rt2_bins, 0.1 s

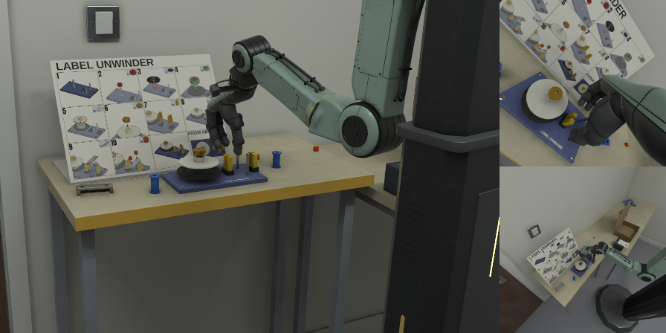R 539 -1 937, -4 -17 -99, 100 -8 -2, 54, tips 19 18 149, 31 91 150, 8 91 150, -13 48 80. Base. Camera -688 893 1372, 75 -59 -31, -61 -79 4

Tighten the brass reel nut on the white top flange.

0 129 133 128 130 127 130 150 128 125 128 128 126 128 128 126 128 128 128 128 128 128 128
